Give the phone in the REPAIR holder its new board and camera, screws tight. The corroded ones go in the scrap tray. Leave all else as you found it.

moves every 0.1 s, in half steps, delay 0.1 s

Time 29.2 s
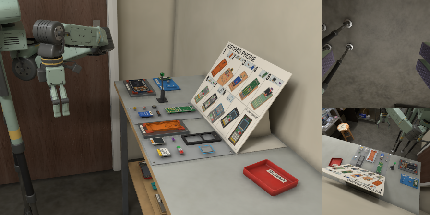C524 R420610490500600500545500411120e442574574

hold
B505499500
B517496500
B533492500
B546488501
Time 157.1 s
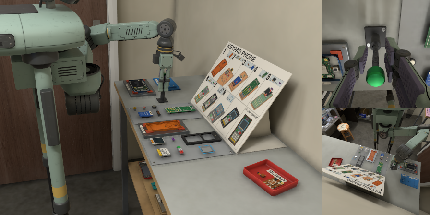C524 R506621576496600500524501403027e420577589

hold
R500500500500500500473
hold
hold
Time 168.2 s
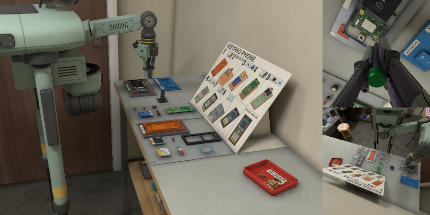C524 R489617600500600500578500562006e403577584

R495506498500622500500
R493506498500622500500e493504498
R494506500498620501500e492498496
R494504502498622501500e494496496
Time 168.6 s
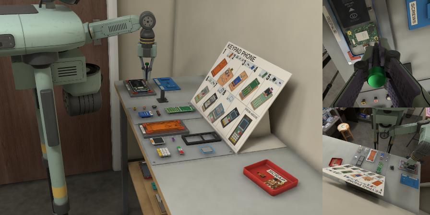C524 R488617599500600501597500478006e401579583

R494504502498622501500e498506501
R495504504499620503500e498504501
R495504504501622502500e499508503
R496504506500622500500e497500499
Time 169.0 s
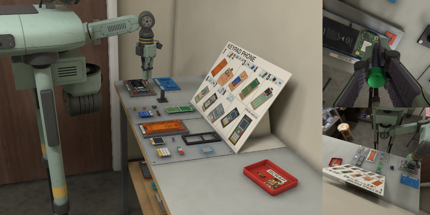C524 R487618600500600501545501411006e401579583

R498504505498624501500e497494497
R500504506499620503500e503500501
R500504506501624502500e503500501
R502504506500622500500e503504503
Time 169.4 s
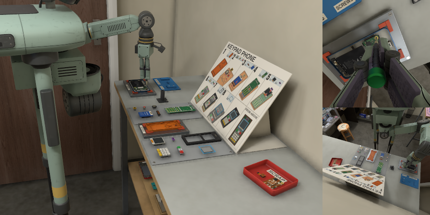C524 R487618601500600500458500409006e401579583

R502504506500622500500e503500501
R504504505501622502500e505502502
R505504502501620502500e507498502
R505504502501624502500e508502504
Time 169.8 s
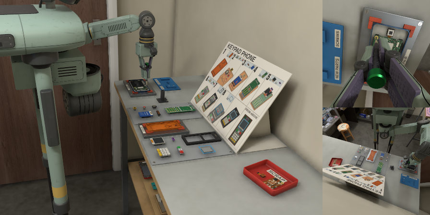C524 R488618602500600501403500476006e402579584

R504504501498620501500e505500502
R504504499498620501500e505502502
R504504499500618500500e506510506
R503504497501598502500e503500501
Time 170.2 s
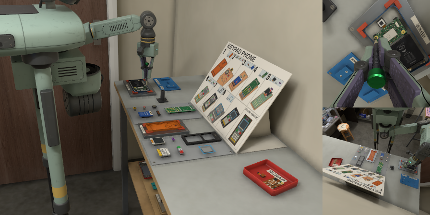C524 R489618602500600500419500559006e403580585

R501504497501568502500e501492497
R500498500500514500500
R496494501500464500500
R494494502500420500500
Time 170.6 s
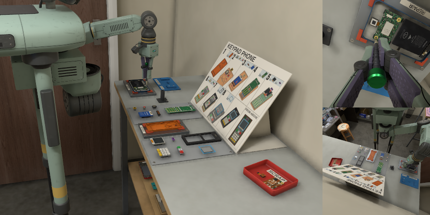C524 R489617602500600501429499570006e403577584

R496496501500392500500
R497498503500380500500e493472486
R494500502499380498500e494496496
R494500500499378498500e491506499
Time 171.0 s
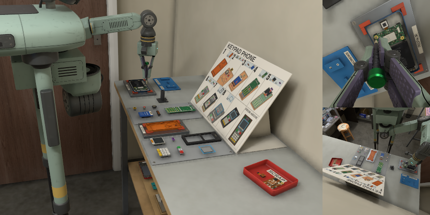C524 R488617602500600500400500495006e402572581

R495500498500380500500e495502498
R496500495501380502500e497496497
R496500495500378500500e496494495
R497500497500378500500e496502499
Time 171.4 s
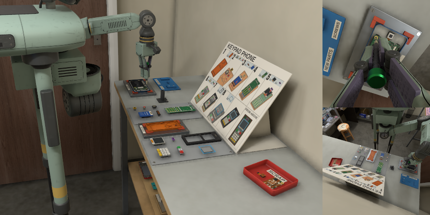C524 R487617601500600500441500420006e401572580

R497500497500378500500e497498497
R500500494500380500500e498502501
R500500494502380499500e500500500
R502500495500380500500e503500501
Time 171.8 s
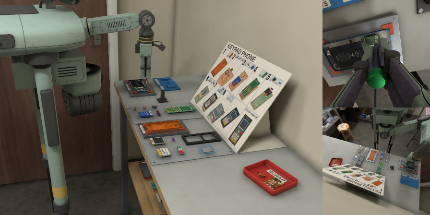C524 R487617600500600500526500403006e400572580

R502500495500380500500e503504503
R505500496500380500500e502496499
R505500496500380500500e505500502
R506500498500378500500e504496501
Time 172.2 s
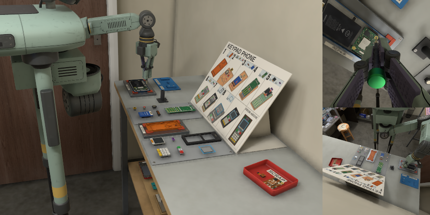C524 R487617600500600500591500458006e401572580

R506500500500378500500e505502502
R504500501500378500500e505510507
R504500501502378499500e503502503
R503500503500380500500e503488497
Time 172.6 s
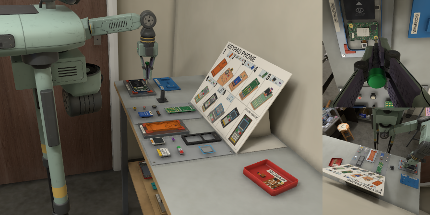C524 R489617600500600500589500545006e402572581

R503500503500384500500e505502502
R503500503500402500500e506506504
R501502504500430500500
R501502502500462500500
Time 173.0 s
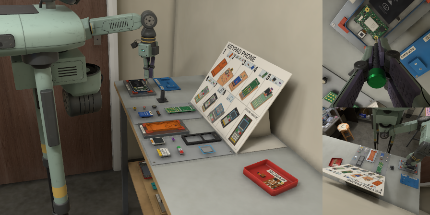C524 R489617600500600500539500592006e402572581

hold
hold
hold
R500502500
R500504500500504500500
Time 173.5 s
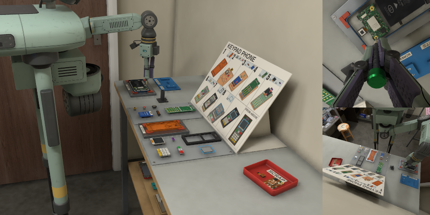C524 R489617600500600500533500594006e402571581

R499506498500524500500
R499504498500550500500
R499504496500584500500
R497504497500608500500e503546520
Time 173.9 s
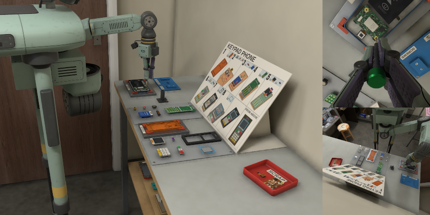C524 R489618600500600500564500577006e402575582

R495504498500620500500e500528511
R495504498498622501500e498516505
R493504498498620501500e495502498
R494504500500624500500e496506499
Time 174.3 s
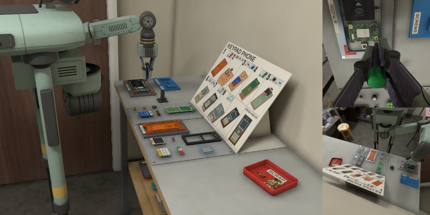C524 R488618599500600500600500500006e402579584

R494504502500622500500e494496496
R495504504501622502500
R495504504499624503500e497500499
R496504506498620501500e498506501
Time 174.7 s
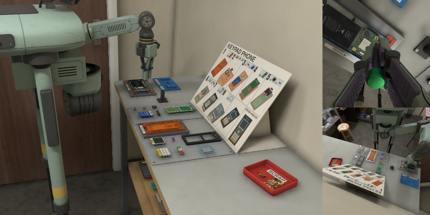C524 R487618600500600501562501422006e401579583

R498504505498620501500e497498499
R498504505500622500500e500500500
R500504506500622500500e502496499
R502504506500622500500e505502502
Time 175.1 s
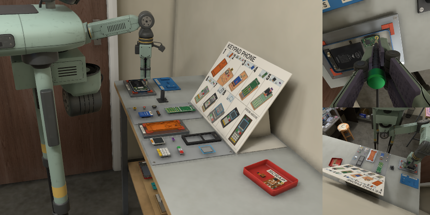C524 R486618601500600500478500402006e401579583

R502504506501620502500e505500502
R504504505501622502500e506504504
R506504504498622501500e505500502
R505504502498622501500e505502502
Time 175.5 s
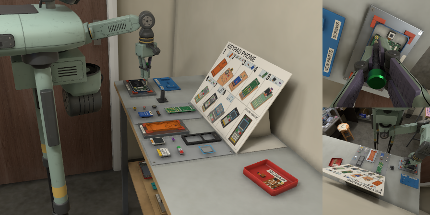C524 R487618602500600500411500455006e402579584

R504504501500622500500e504498501
R506504500501622502500e505500502
R506504498501624502500e507498502
R506504498500616500500
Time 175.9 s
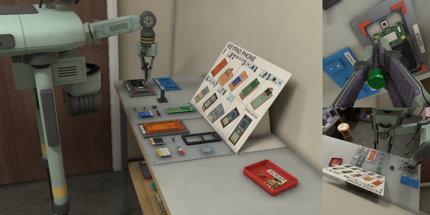C524 R489618602500600501409500541006e403579584

R503504497500596500500e506524511
R501504497498566501500
R500498500501514502500
R499494503501464502500
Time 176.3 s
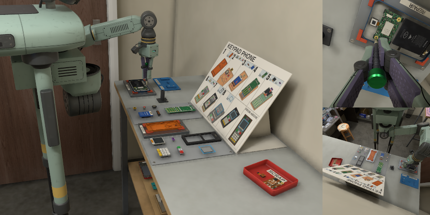C524 R489618602500600500437500577006e404582586

R497494503500420500500
R494496502499394498500e488456479
R494498502502382499500e489462481
R494498500502382499500
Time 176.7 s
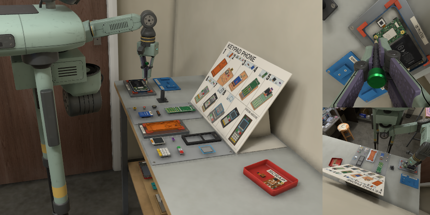C524 R488617602499600501401499517006e402574582

R494500500499382498500e492482488
R493500498499378498500e494492494
R495500498500378500500e496506501
R497500497500380500500e497500499
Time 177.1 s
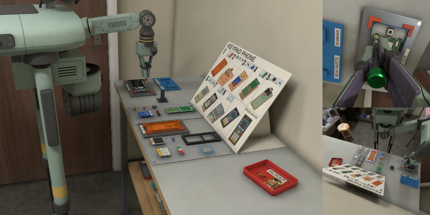C524 R487617602500600500424500435006e401572581

R496500495500378500500e496504499
R498500494500380500500e496494495
R500500494500380500500e497498499
R500500494500378500500e499496498
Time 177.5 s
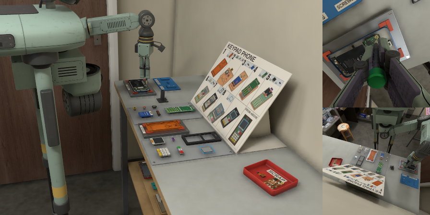C524 R486617601500600500503500400006e400572580

R502500493502380499500e500500500
R502500495500378500500e503502501
R505500496500380500500e503502503
R505500496500380500500e506506504
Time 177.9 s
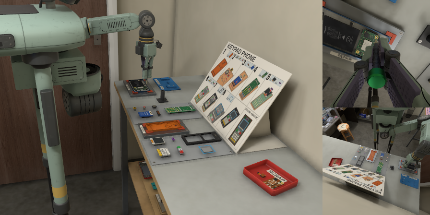C524 R487617600500600500580500439006e400572580

R505500496500380500500e506506504
R506500498500380500500e505500502
R507500502500378500500e506502504
R505500502500384500500e504496501
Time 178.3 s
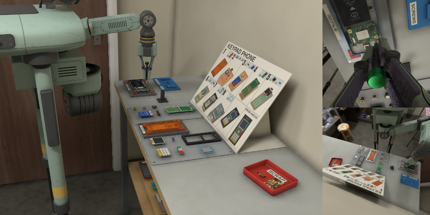C524 R488617599500600500597500523006e402573581

R503502503500402500500e503490497
R503502501500432500500e502496499
R502502499500464500500
R502502499500486500500
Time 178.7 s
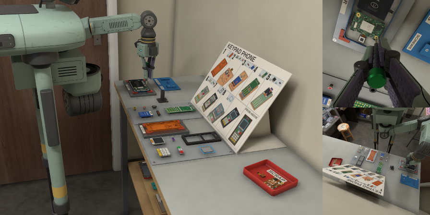C524 R489617600500600500572500569006e402572581

R500500500
hold
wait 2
R501500502
R501500502498500501500
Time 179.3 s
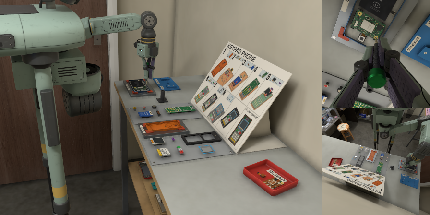C524 R489617600500600500571500570006e402572581

hold
hold
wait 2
R500502500499500498500
hold
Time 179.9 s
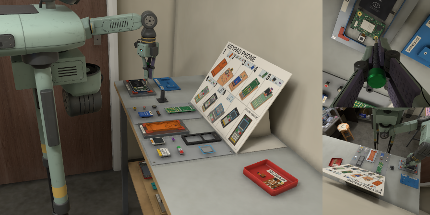C524 R489617600500600499571501570006e402572581

R500500500
hold
hold
R500502500
R500504500500504500500
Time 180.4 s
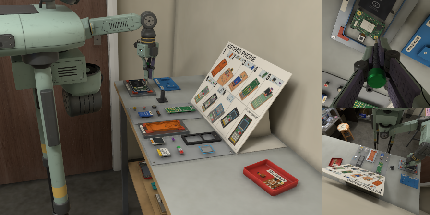C524 R489617600500600499571501570006e402572581

R499504498503524501500
R499504496503552501500
R497504497503582501500
R495504498500608500500
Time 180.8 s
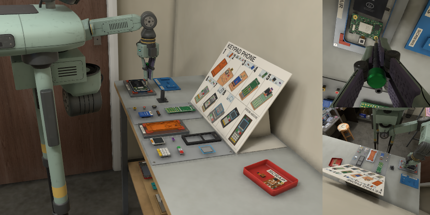C524 R489618599500600501591500541006e402575582

R494504500498618501500e496524508
R494504500498620501500e498516505
R494504502500620500500e493502498
R494504502500624500500e495500498
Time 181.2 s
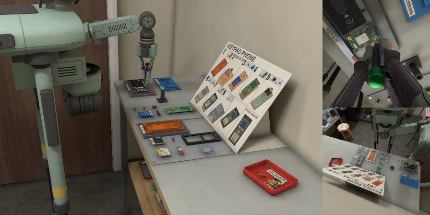C524 R487618600500600501590500456006e401579584

R495504504499620503500e497498497
R496504506499620503500e498504501
R496504506498622501500e498502501
R498504507500624500500e499506503
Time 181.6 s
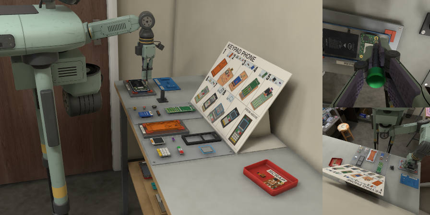C524 R487618600500600500522500402006e401579583

R500504506501620502500e500500500
R502504506501622502500e503506503
R502504506500622500500e503500501
R502504506500622500500e505502502
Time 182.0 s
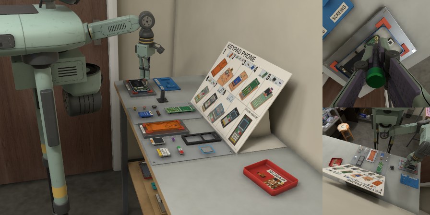C524 R487618602500600500431500428005e401579584

R504504505501624502500e504498501
R506504504501622502500e508502504
R507504502501622502500e505498502
R506504500500620500500e505502502
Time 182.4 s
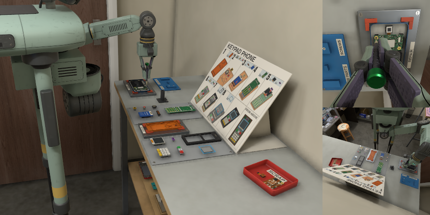C524 R488618602500600500400500497005e403579584

R506504500500622500500e502496499
R506504498498618501500
R504504499500598500500
R502502499500568500500e500500500
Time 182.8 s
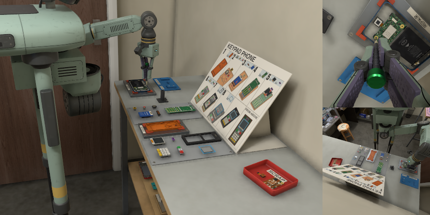C524 R489618602500600500430500571005e404582586

R500498500500514500500e495464485
R498494501500462500500
R496492501500420500500
R495496504500392500500e493474486
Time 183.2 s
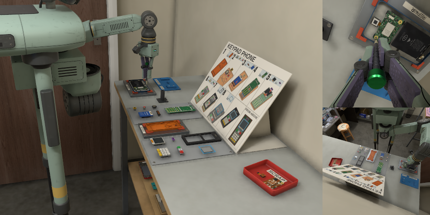C524 R489617602500600500418500557005e403574582

R494498502502382499500e492484490
R494500500502380499500e494492494
R493500498500380500500e494504500
R493500498500380500500e495500498
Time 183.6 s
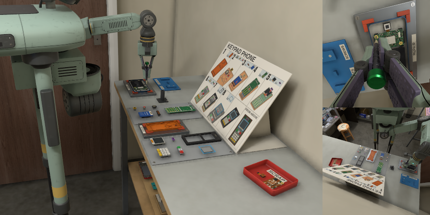C524 R488617602500600500404500473005e401573581

R495500498500382500500e495500498
R496500495500380500500e494494494
R498500494500380500500e496502499
R498500494502378499500e497500499
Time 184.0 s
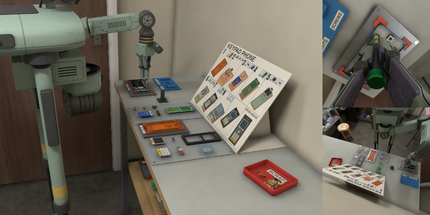C524 R487617601500600500470500405005e401572580

R500500494502380499500e497500499
R500500494500378500500e501504502
R502500495499380498500e502498499
R503500497500380500500e503502501
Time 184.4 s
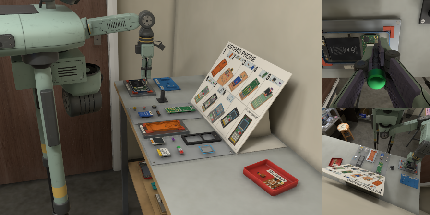C524 R487617600500600500545500411005e400572580

R504500494500378500500e504496501
R505500496500380500500e503502503
R506500498500382500500e503502503
R506500500500380500500e505500502
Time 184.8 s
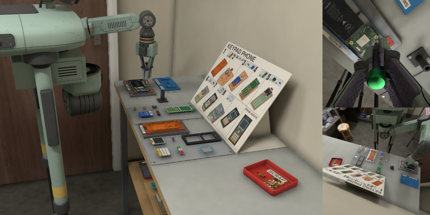C524 R488617599500600500598500480005e401572581

R506500500500380500500e506492498
R507500502502382499500e506506504
R505500502502406499500e504508505
R503502501500428500500
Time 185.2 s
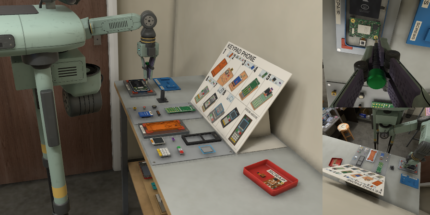C524 R489617600500600501582500557005e402573581

R500502500500462500500
hold
hold
R500504500
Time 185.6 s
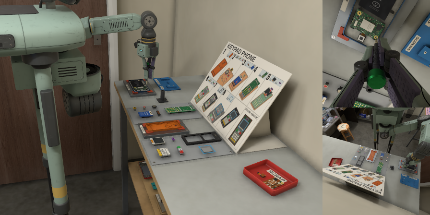C524 R489617600500600501571500570005e402571581

R500506500500504500500
R498506501500524500500
R497506499500550500500
R496506499498584501500
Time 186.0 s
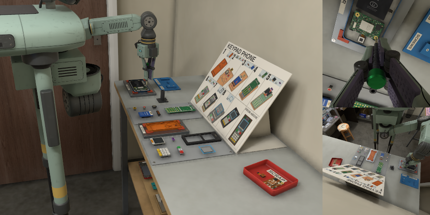C524 R489618599500600501583499556005e402573581

R496506499499608503500
R494506500498620501500e500528511
R494506500500622500500e496520506
R492506503500624500500e493502498
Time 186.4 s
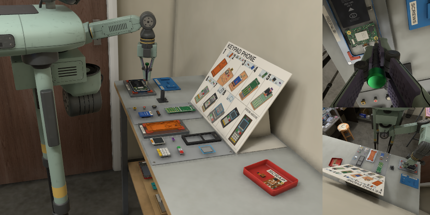C524 R488618599500600501597500477005e402579584

R495506504499620503500e498504501
R495506504499622503500e497500499
R496506506498620501500e496508501
R496506506500620500500e497500499
